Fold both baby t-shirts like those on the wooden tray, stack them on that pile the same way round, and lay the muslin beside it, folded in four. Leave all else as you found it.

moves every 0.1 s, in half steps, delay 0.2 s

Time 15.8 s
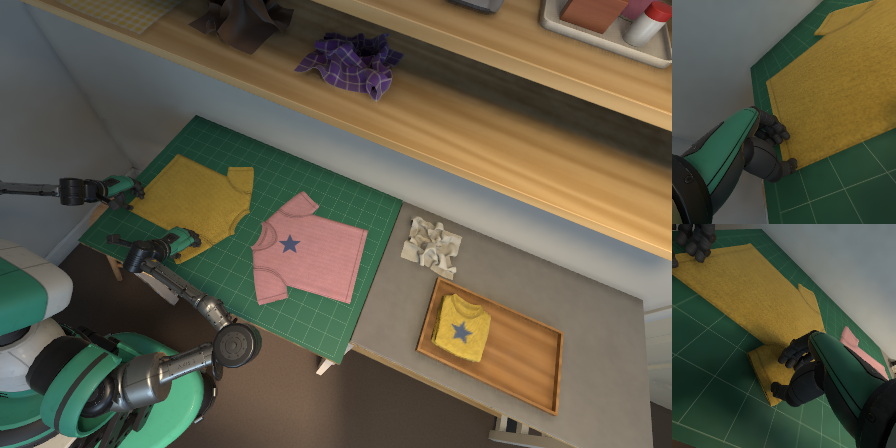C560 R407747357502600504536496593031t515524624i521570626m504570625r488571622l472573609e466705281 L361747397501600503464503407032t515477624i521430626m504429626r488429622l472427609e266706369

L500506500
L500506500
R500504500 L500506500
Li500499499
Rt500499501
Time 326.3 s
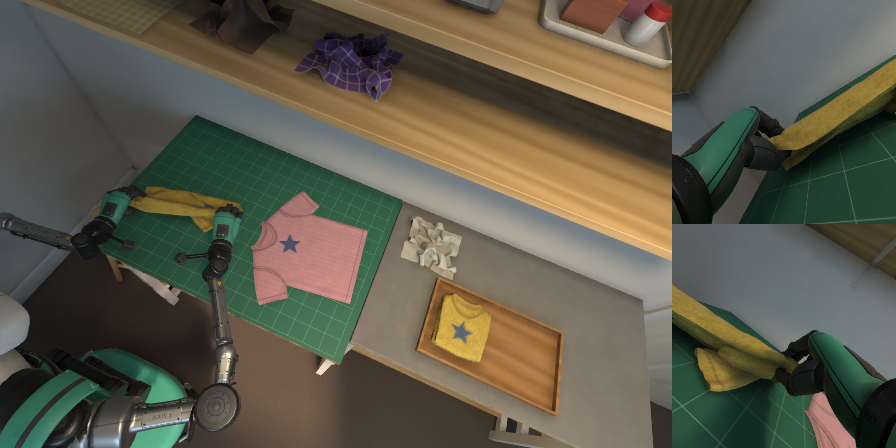C560 R438737383500574567503433574000t519546621i522562626m504560625r487555622l473557609e457720249 L368740395516573566486568428000t517453621i520439626m504441625r487447622l472445609e273715357

R476500489503500499500 L480500490
R479508484504500501500 L483504486503500499500
R486514481504500501500 L487506487e489498498
R492520483504500501500 L492510487504500501500e496498499
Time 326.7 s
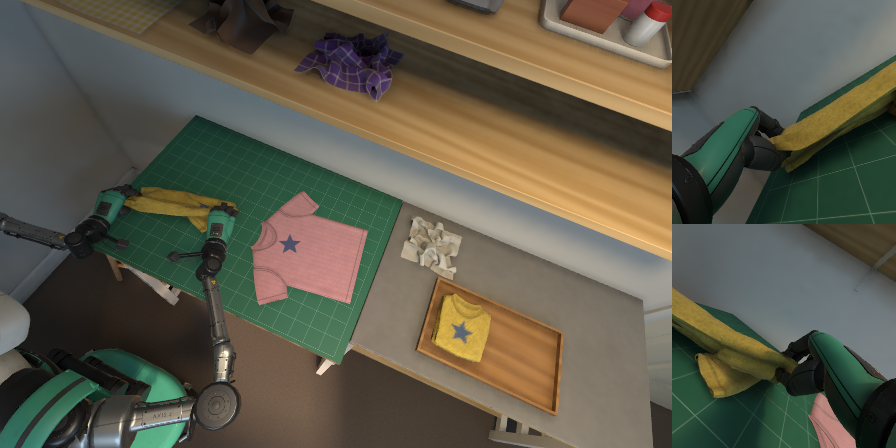C560 R434736382501574568503432574000t519546621i522562626m504560625r487555622l473557609e457719250 L365740394516574566486568428000t517453621i520439626m504441625r487447622l472445609e269715357

R494522487504500501500 L495514490506500499500
R498526489503500499500 L498518492506500499500
R501524491504500498500 L499518494
R503524492504500501500 L501516496503500499500
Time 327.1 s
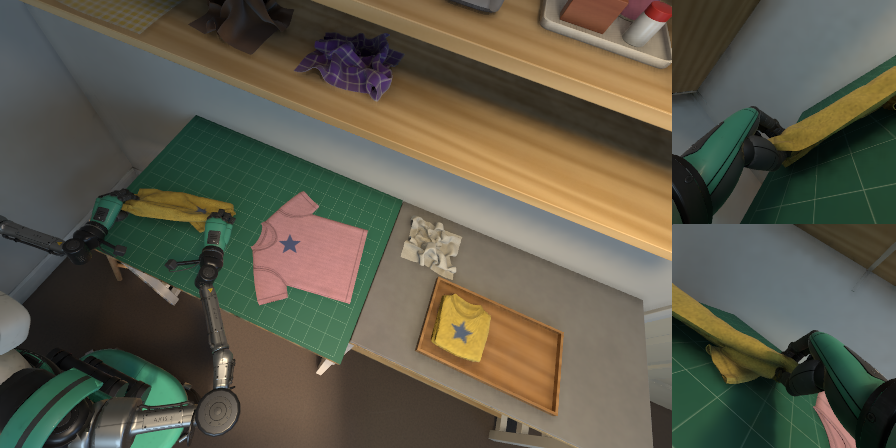C560 R433740379501571570503430571000t519546621i522562626m504560625r487555622l473557609e457723247 L363742392517571568486570430000t517453621i520439626m504441625r487447622l472445609e268716356

R503520495504500501500 L502514497504500501500
R502512497 L501510498
hold
hold
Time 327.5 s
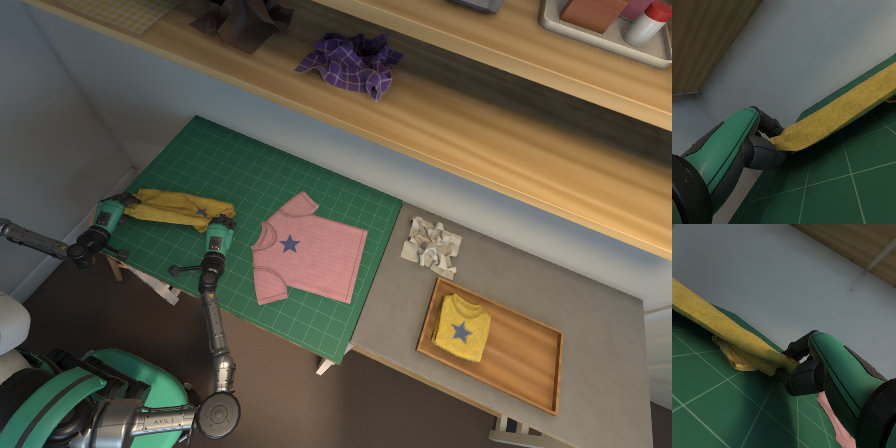C560 R433745378501570572503428569000t519546621i522562626m504560625r487555622l473557609e457727245 L364746391517569570486572432000t517453621i520439626m504441625r487447622l472445609e268718356

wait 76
R499498502 L501496503
R501496503t498508496i498487495m500496498r500501500l499501500 L501494503t500491496i500514495m500504498r500498500l500498500
R499496504t497495501i499495498m500500499r500506500l499506500 L499494504t498505501i500505498m500499500r500493500l500493500
R499494504t497487503i499499499m500501500r500507500 L499494504t498512503i500502499
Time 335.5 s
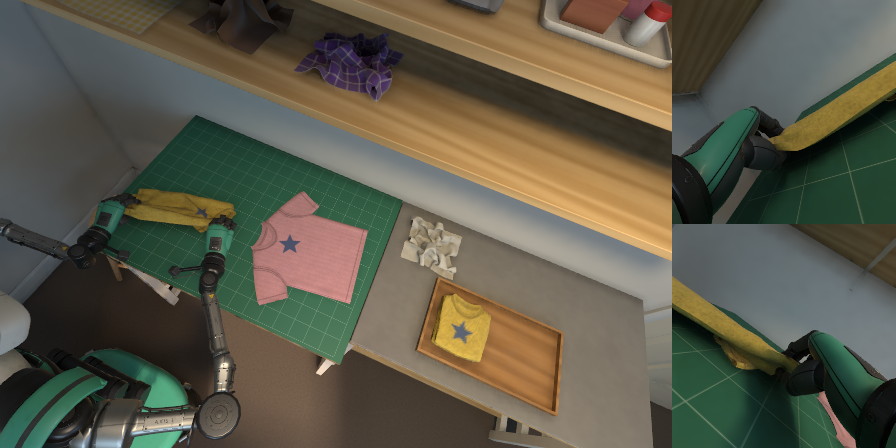C560 R433745378501569572503428569000t519546621i522562626m504560625r487555622l473557609e457727244 L364746391517569570486572432000t517453621i520439626m504441625r487447622l472445609e269718356

R499494504t497481504i500505500m500507501r500509500l500510500 L501494506t497519503i500495499m500493500r500491500l500491500
R501494503t498486503i500504500m500503501r500504500l500504500 L502494504t498513503i500497500m500497501r500497500l500497500
R499494504t499489501i500507500m500507500r500507500l500507500 L501494503501500498500t499510501i500493500m500494501r500493500l500493500
R499494504t500499500i500501500m500501500r500502500l500501500 L499492504t500502500i500498500m500499500r500497500l500497500
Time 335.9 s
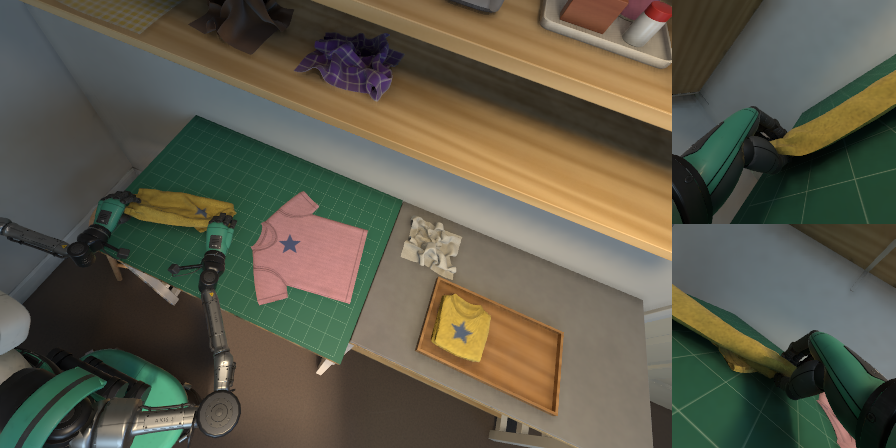C560 R433744379501569572503428569012t516535624i521562625m504562625r487562622l472564609e457727245 L364745392517569570486572432010t516464624i521440625m504439625r487439622l472437609e269718356

R499494504t500496499i500506500m500506500r500507500l500506500 L499494504t501505499i500493500m500493500r500492500l500492500
R499494504t500500499i500501500m500502500r500502500l500502500 L501494506t501500500i500499500m500499500r500499500l500499500
R501494506t500494500i500507500m500507500r500507500l500507500 L502494504t500505500i500495500m500494500r500495500l500495500
R501494506t500498500i500502500m500502500r500502500l500502500 L501494503t500502500i500498500m500498500r500498500l500498500
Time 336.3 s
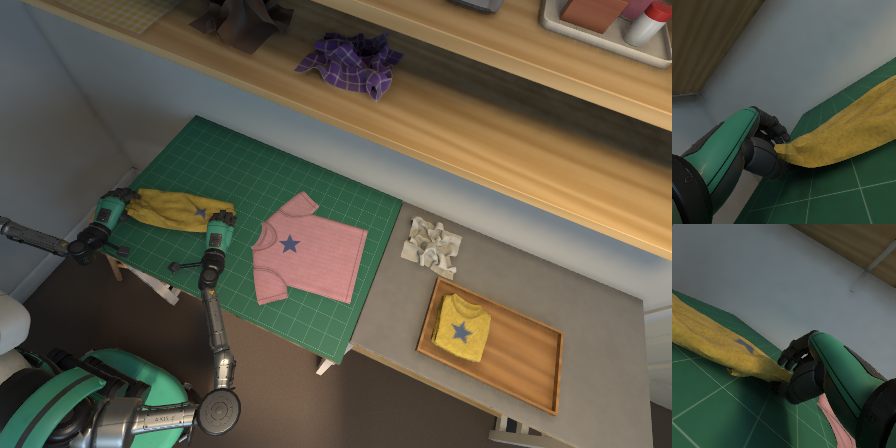C560 R433743380501569572503428569026t515526625i521567625m504567625r487568622l472569609e457726246 L364743393517569570487572432024t515473625i521434625m504434625r487433622l472431609e268717356

R501494503t500493500i500507500m500507500r500507500l500507500 L501494503t500508500i500493500m500493500r500493500l500492500
Rt500494500i500505500r500505500l500506500 L499496502t500508500i500493500m500493500r500493500l500493500
R504496491498500499500i500505500l500505500 L493498493497498501500t500506500l500494500
R507498478496500499500m500502500 L488498482496498502500e496492499
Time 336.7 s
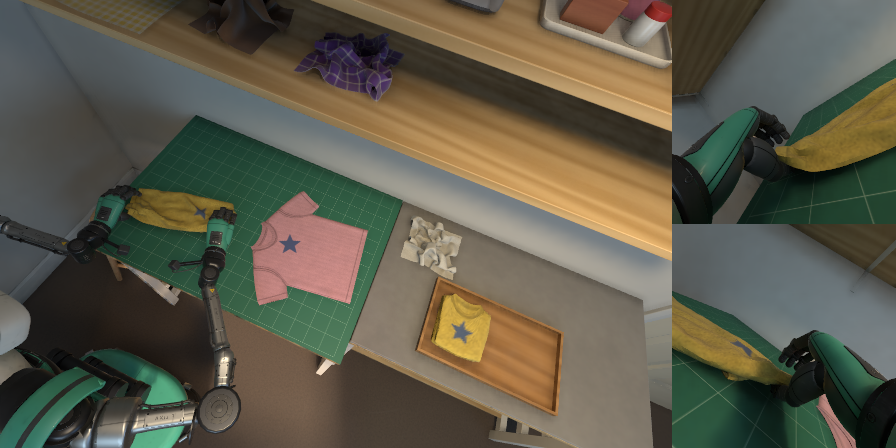C560 R434742381501570572503428569036t515522624i521572625m504573625r487573622l472575609e457726247 L364742394517569570487572432034t515477625i521429625m504429626r487428622l472426609e268717356

R511496472496502499500 L485498476496498502500e494490498
R515496467493502500500 L482498472495498504500
R517496466491500499500 L480496473492498505500
R520494465488500500500 L478496471491500503500
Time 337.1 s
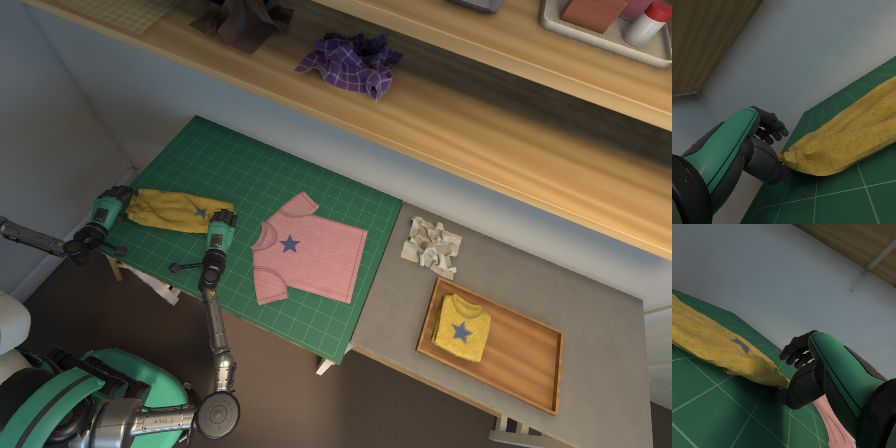C560 R435742377502571570503430571045t515517624i521577625m504577625r487577622l472580609e457724244 L362742391516570569487571431046t515483625i521423625m504423625r487423622l472420609e267716356

R525484466483500501500 L479492470486500503500
R526474467478500500500 L476488470483500504500
R526468467478500500500 L477480473478500505500
R525464469480500501500 L479474477475500505500e483476494
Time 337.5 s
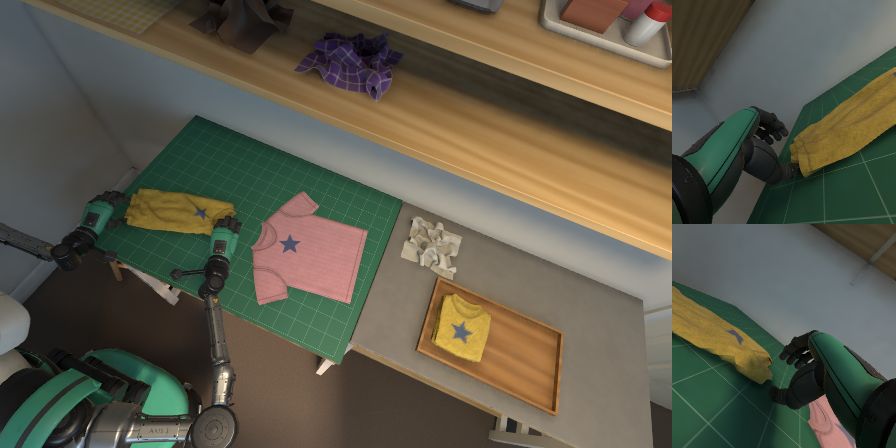C560 R439740370502577564503436577046t515517624i521577625m504577625r487577622l472580609e458719237 L358741385514576564486565426046t515483625i521423625m504423625r487423622l472420609e264715355

R526462471480500501500 L485468483475500505500
R526462474481500500500 L491466492475500505500
R525462476483500501500 L495466497475500505500
R524460478484500502500 L497462498476500504500
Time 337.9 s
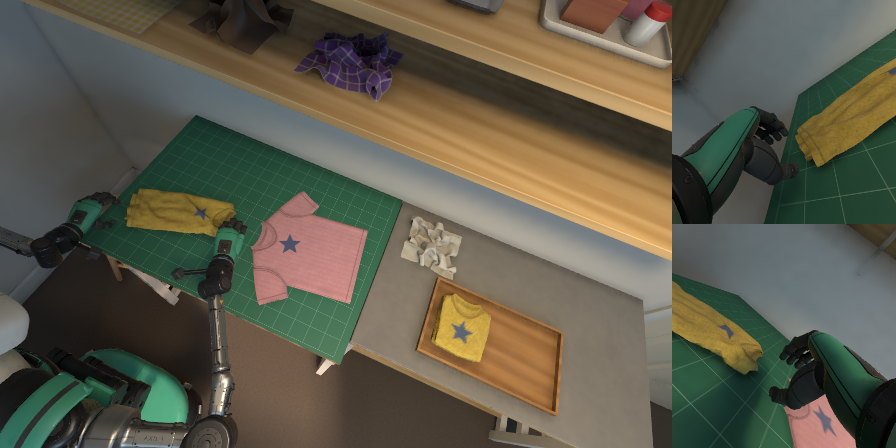C560 R445733363502585552503448585046t515517624i521577625m504577625r487577622l472580609e458713233 L353737380511585551484552416046t515483625i521423625m504423625r487423622l472420609e260711354

R523460479486500500500 L498460499478500505500
R521462483487500501500 L498460499481500504500
R519464486490500501500 L497462501483500504500
R518466488490500501500 L499464502483500504500
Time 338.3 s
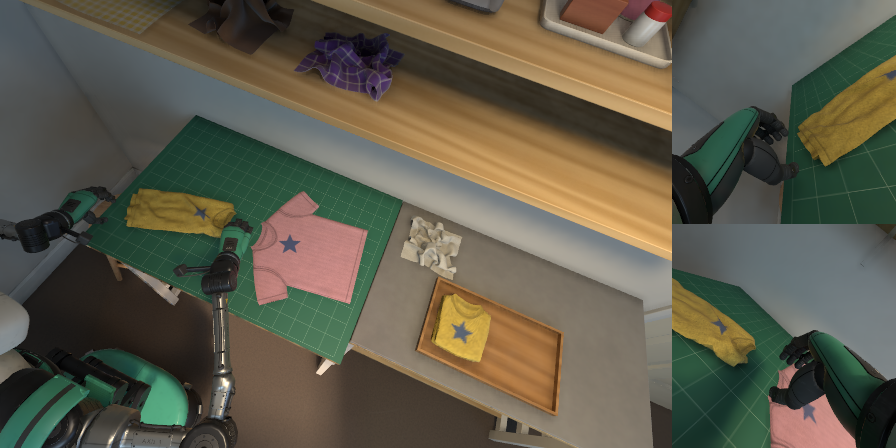C560 R450725357501591542504458591046t515517624i521577625m504577625r487577622l472580609e458711233 L352730379508593535482536408046t515483625i521423625m504423625r487423622l472420609e261708354

R514468490493500500500 L499468502486500503500e507480500
R512474493496500499500 L500472500489500502500e507480500
R508484495496500499500e501488506 L500482500493500500500
hold
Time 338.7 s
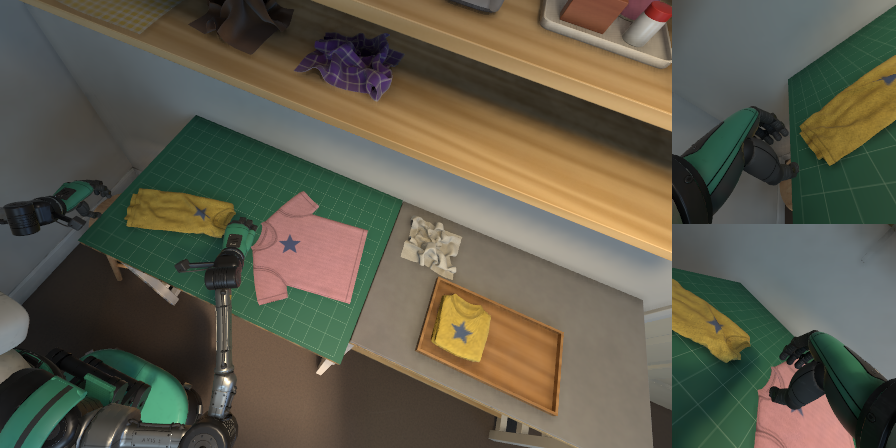C560 R454718355501593536504464593046t515517624i521577625m504577625r487577622l472580609e458710235 L352723379505597523481524405046t515483625i521423625m504423625r487423622l472420609e263704354

L500498500500500500500
hold
R499500502t500498500i500502500m500502500r500502500l500502500 L500500500
R490500512498502499500 L497498501500504500500
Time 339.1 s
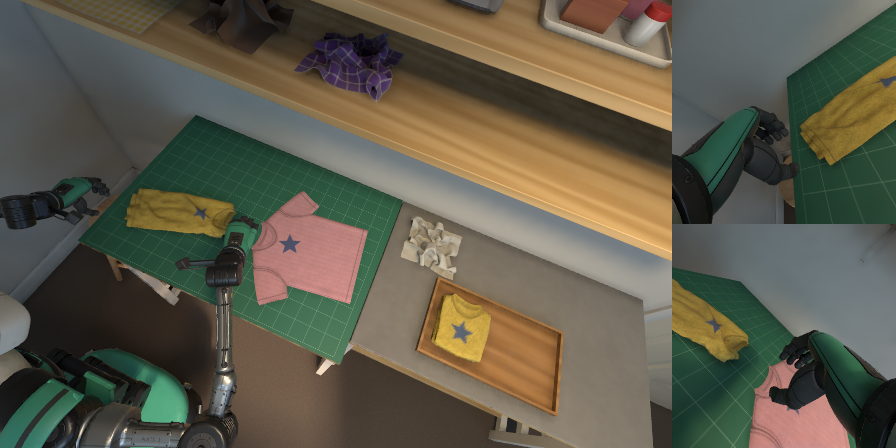C560 R455716354501594534503466594046t515517624i521577625m504577625r487577622l472580609e458708235 L352721379505598520481521404046t515483625i521423625m504423625r487423622l472420609e263702354

R476500525496502499500t500498500i500502500m500502500r500502500l500502500 L494496501500506500500
R465502535493502500500t500497500i500503500m500503500r500503500l500503500 L492494505500508500500
R462504540493504500500i500502500m500502500 L492492505500510500500
R460508543493506500500t500495500i500504500m500504500r500504500l500504500 L491492503500510500500
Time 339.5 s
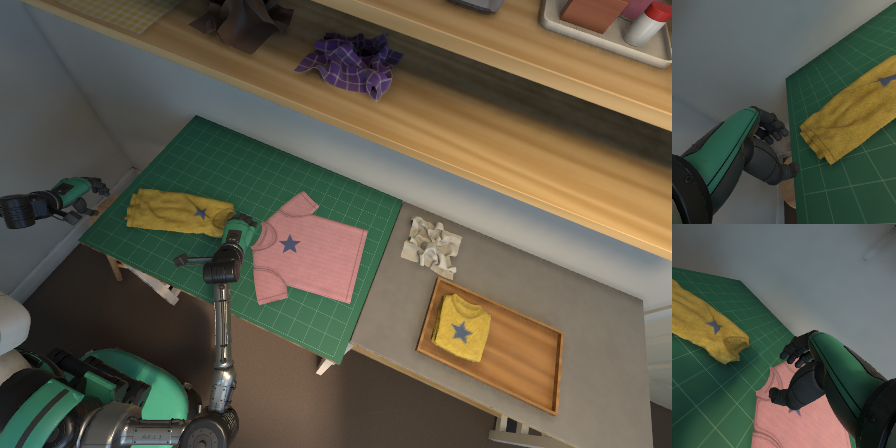C560 R453717356501595532504468595049t515515624i521579625m504579625r487579622l472582609e458707238 L352720379505598520479521404046t515483625i521423625m504423625r487423622l472420609e262703354

R458512547490506501500t500498500i500502500m500502500r500502500l500501500 L489490502500510500500
R455518547488506500500t500495500i500504500m500504500r500505500l500504500 L491490503497512501500
R454520549488508500500t501498500i500502500m500502500r500502500l500502500 L490490505497514501500
R453524550489508502500t501495500i500505500m500505500r500505500l500504499e482482565 L490490505500514500500
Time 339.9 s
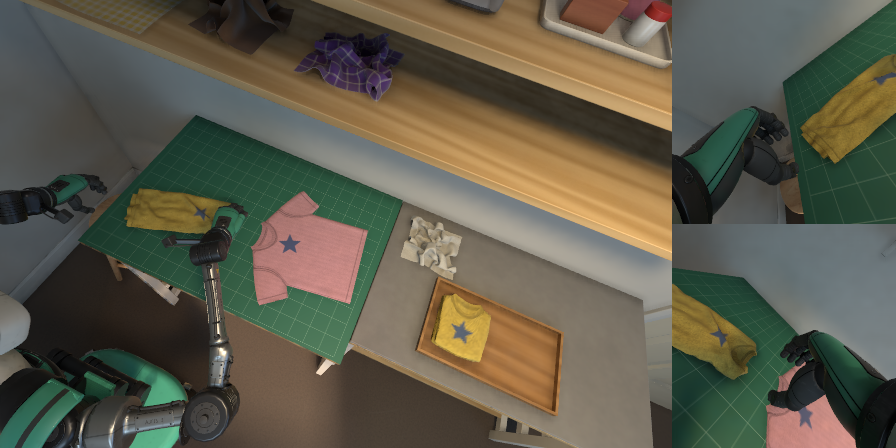C560 R444719365502597526508474596057t514511624i521583625m504583625r487583622l472586609e457705250 L350719380506598520472521406046t515483625i521423625m504423625r487423622l472420609e259703353

R452528548487508501500t500498500i500502500m500502500r500502500l500501500 L488488504500514500500
R454530544487510501500t500495500i500505500m500505500r500505500l500504499 L488490504499514502500
R456532543487510501500t500498500i500502500m500502500r500502500l500502500 L490488505500514500500
R458534542487510501500t500495500i500505500m500505500r500505500l500504499 L490490505500514500500
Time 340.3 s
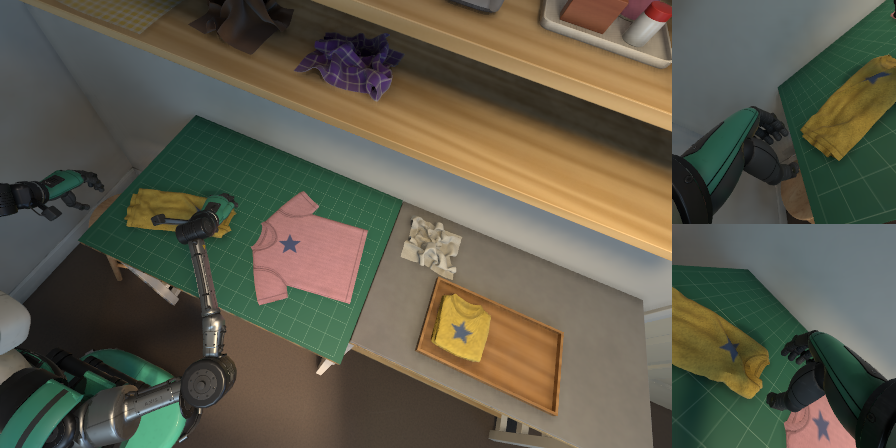C560 R435724376502599517513483598065t515507624i521587625m504587625r487587622l472590609e453702264 L348717381507598518463519409046t515483625i521423625m504423625r487423622l472420609e255704351

R459536540487510501500 L490490505498514499500
R463542535489510502500 L488490504497514501500
R467546529489510502500 L491488503499512502500
R478546519492508502500e480508530 L492490502500510500500
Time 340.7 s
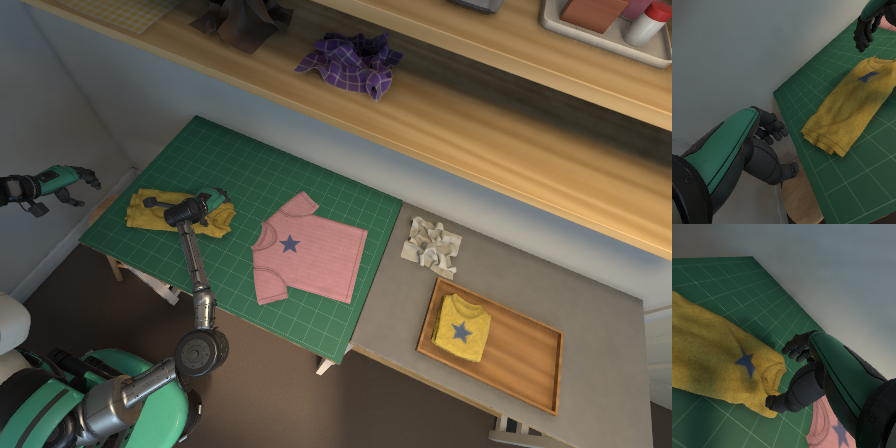C560 R426731384501600506521494598074t515503625i521592625m504591625r487592622l472593608e447701277 L346715382509598516453519413046t515483625i521423625m504423625r487423622l472420609e251705350

R489542510e492506512 L493492503500510500500
R496540502 L493494503500510500500
R498536499 L494494501500508500500
R498524499
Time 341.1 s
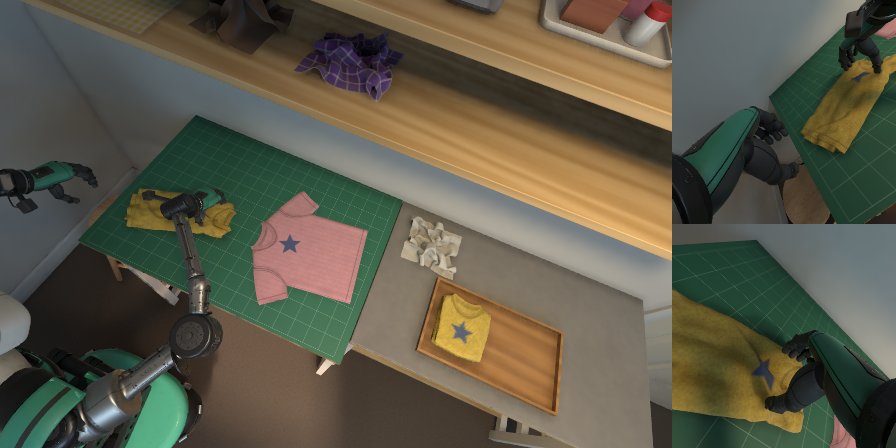C560 R421741389500600500526500597075t515502624i521592625m504592625r487593622l473592608e443703284 L344713383509598515446518418046t515483625i521423625m504423625r487423622l472420609e248705349

hold
hold
hold
hold
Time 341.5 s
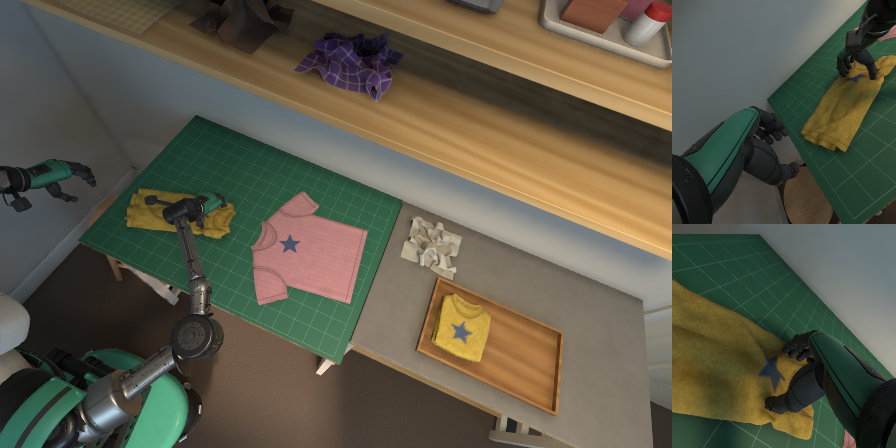C560 R420746389500600501526499597076t515501624i521592625m504592625r487593622l473592608e443705284 L343712383510598515443518420046t515483625i521423625m504423625r487423622l472420609e247705348

hold
hold
L500498500
hold
hold
hold
Rt501499500
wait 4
Rm501500500
hold
hold
R500502500497500501500
R500504500493500503500
R500504500493500503500
Rm499500500
R500504500498496499500
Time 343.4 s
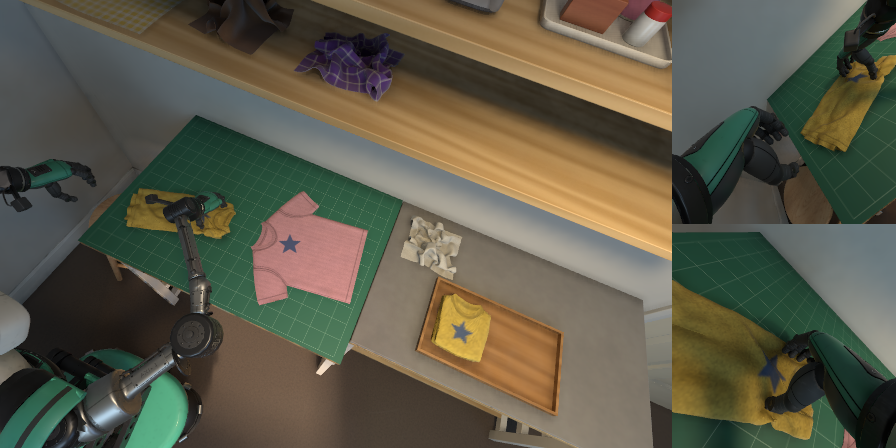C560 R420746389499600498526502597076t515501624i521592625m505592625r487593622l473592608e443705285 L343712383510598515443518420046t515483625i521423625m504423625r487423622l472420609e248705348

R498504503498490499500
R497504505497486501500
R495504504499484502500
R494504506500482500500t499501500m501501501
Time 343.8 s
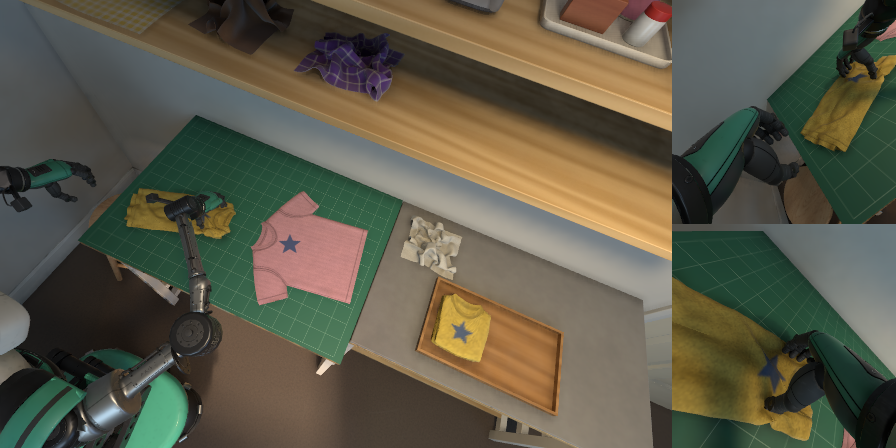C560 R420746389499600497523503597076t516501624i521592625m504592625r487593622l473592608e442705286 L343712383510598515443518420046t515483625i521423625m504423625r487423622l472420609e248705348

R494504506500480500500
R493504507499478502500
R493504507499478502500
R491504506497478501500m501502500
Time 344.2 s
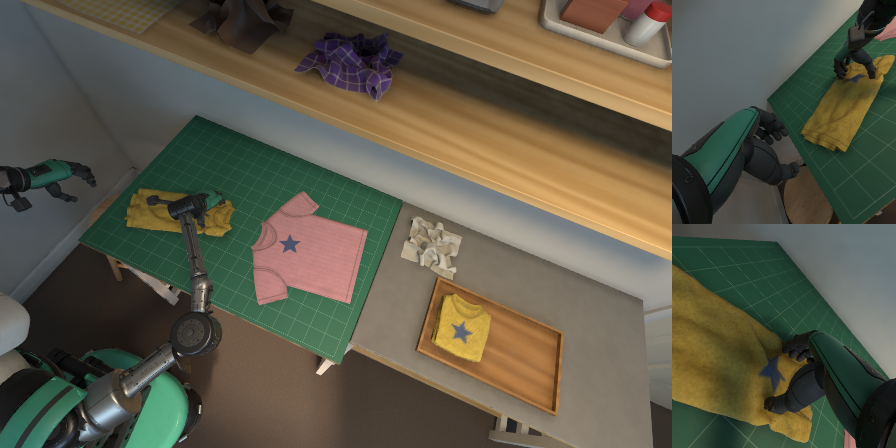C560 R420746390500600497511503599076t515501624i521592625m504592625r487593622l473593608e442706286 L343712383510598515443518420046t515483625i521423625m504423625r487423622l472420609e248705348

R490506505497476501500
R488506507499474502500t499501500
R488504507499474502500
R487504508500474500500
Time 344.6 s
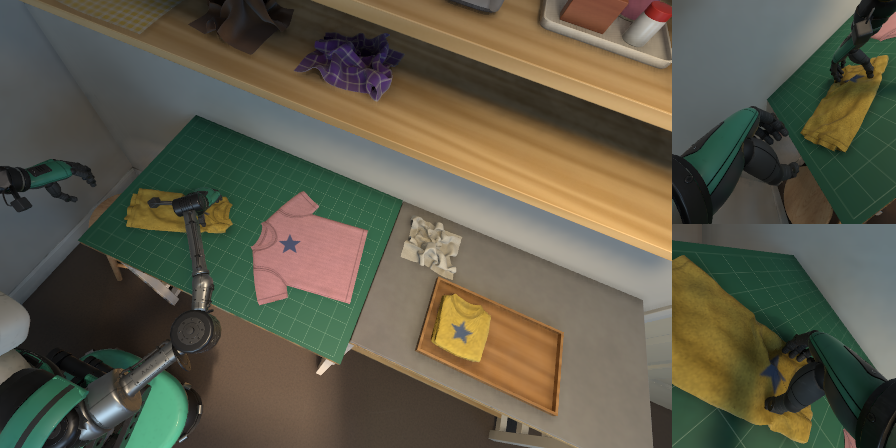C560 R418746392500600497495503600076t515501624i521592625m504592625r487593622l473593608e441707288 L343712383510598515443518420046t515483625i521423625m504423625r487423622l472420609e248705348

R486504507498472499500
R484504506497472501500
R484506506499472502500i501500500
R482506505499472502500t500501500m500502501
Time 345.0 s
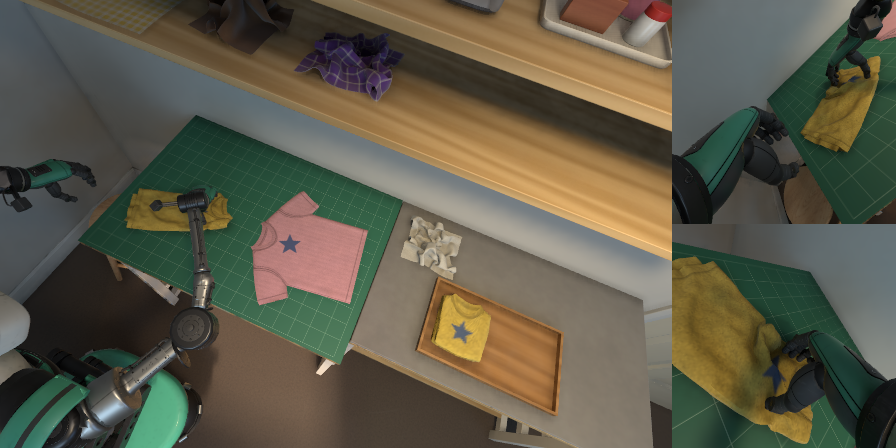C560 R416746393501600497477503597076t515501624i521592625m504592625r487593622l473593608e439709290 L343712383510598515443518420046t515483625i521423625m504423625r487423622l472420609e248705348

R483504504497472501500
R481504504498472499500
R481506504500472500500
R479506503499472502500
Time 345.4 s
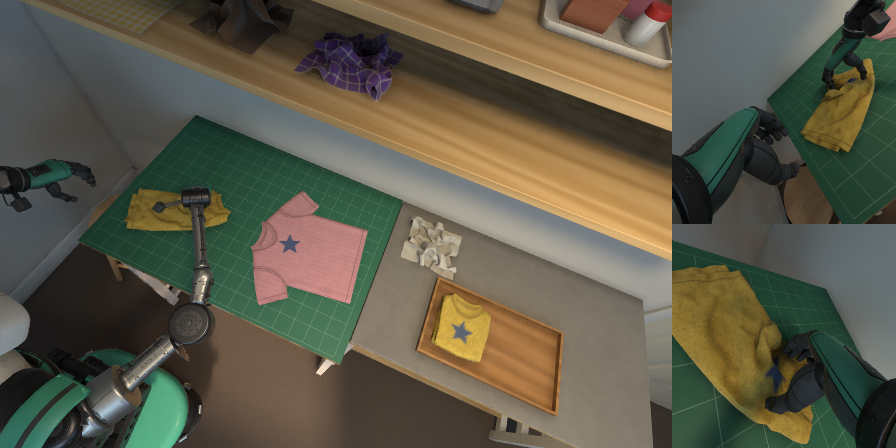C560 R413746395501600497459503591076t515502624i521592625m504592626r487593622l472593608e436711293 L343712383510598515443518420046t515483625i521423625m504423625r487423622l472420609e248705348

R480504501497472501500m501502500
R478504500498472499500
R479504499498474499500
R479504499497476501500t501500500
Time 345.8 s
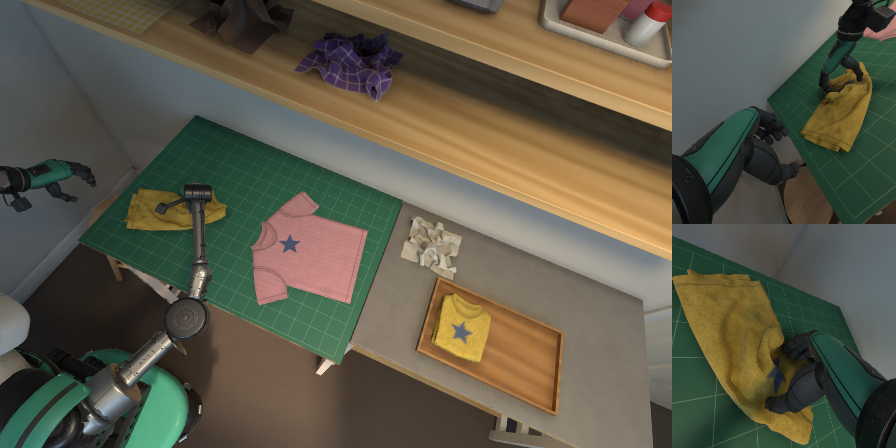C560 R409746395502600498442503581076t515502624i521592625m504592626r487593622l472593608e433712297 L343712383510598515443518420046t515483625i521423625m504423625r487423622l472420609e248705348

R479504499497476501500i499500500
R482504498498476499500m500502500
R481504497500478500500
R482504495499480502500
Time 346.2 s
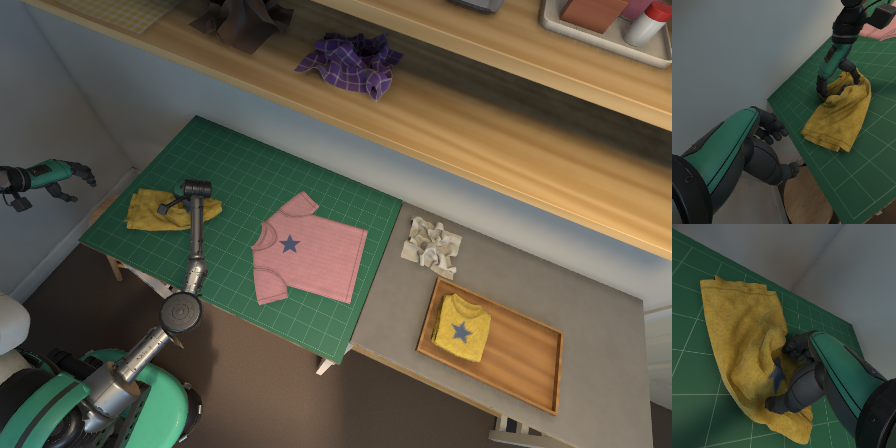C560 R405746395502600498429503570076t515501624i521592625m504593625r487593622l472593608e429712300 L343712383510598515443518420046t515483625i521423625m504423625r487423622l472420609e248705348

R483504496497480501500
R485504497498482499500i501500500
R483504496498482499500m501501500
R488504497498486499500t500501500
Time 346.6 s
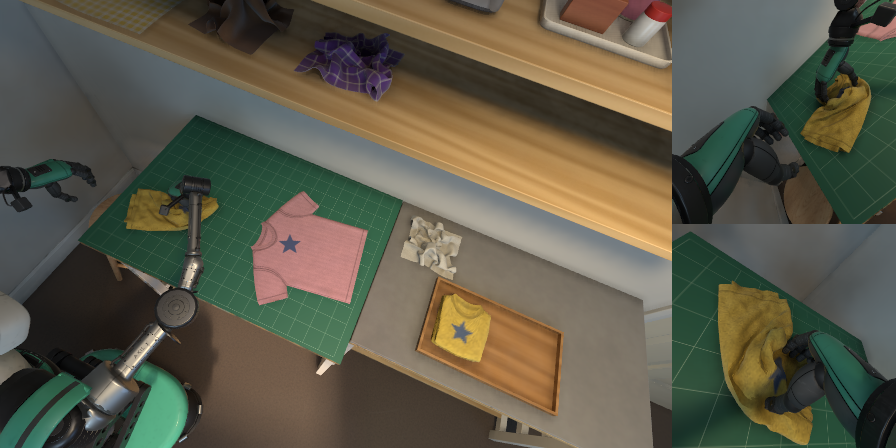C560 R402746395502600498419503559077t515501624i520592625m504593625r487593622l472593608e425712302 L343712383510598515443518420046t515483625i521423625m504423625r487423622l472420609e248705348

hold
hold
Rm500501501
hold
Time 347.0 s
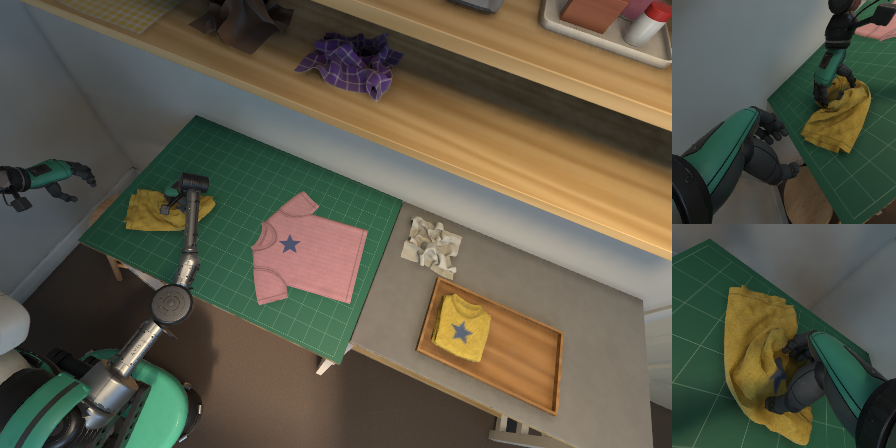C560 R399746395503600498414503552076t515501624i521592625m504593625r487593622l472593608e422712304 L343712383510598515443518420046t515483625i521423625m504423625r487423622l472420609e248705348

R503504499500502500500
R507504500500508500500
R513504502498514499500i500501500
R517504504498520499500
R519504503498522499500
